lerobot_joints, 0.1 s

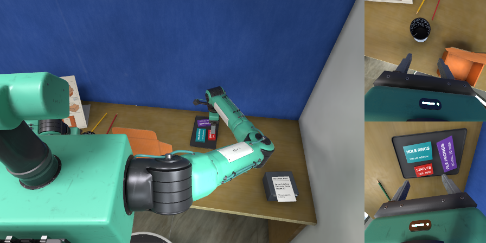R joints 47 46 -57 72 62 -81 -64, 643 -420 96, 0 -1 -100, 99 -10 0, 88. L joints 58 53 -80 137 43 -90 81, 443 193 242, 37 0 -93, 0 -100 0, 70. Torso joints 752. Base. Camera -195 -303 1094, 65 3 -76, 1 -100 -4
{"right_j1.pos": 47.0, "right_j2.pos": 45.6, "right_j3.pos": -56.6, "right_j4.pos": 72.2, "right_j5.pos": 62.0, "right_j6.pos": -81.3, "right_j7.pos": -64.2, "right_grip.pos": 80, "left_j1.pos": 57.9, "left_j2.pos": 52.6, "left_j3.pos": -80.4, "left_j4.pos": 136.6, "left_j5.pos": 43.1, "left_j6.pos": -89.6, "left_j7.pos": 81.4, "left_grip.pos": 64, "t1.pos": 752.3, "forward.pos": 0.0, "left.pos": 0.0, "turn_left.pos": 0.0}

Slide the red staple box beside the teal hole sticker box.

{"right_j1.pos": 46.1, "right_j2.pos": 44.9, "right_j3.pos": -56.9, "right_j4.pos": 70.8, "right_j5.pos": 61.5, "right_j6.pos": -79.8, "right_j7.pos": -65.1, "right_grip.pos": 76, "left_j1.pos": 57.9, "left_j2.pos": 52.6, "left_j3.pos": -80.4, "left_j4.pos": 136.6, "left_j5.pos": 43.2, "left_j6.pos": -89.6, "left_j7.pos": 81.4, "left_grip.pos": 64, "t1.pos": 752.2, "forward.pos": 0.1, "left.pos": 0.0, "turn_left.pos": 0.0}
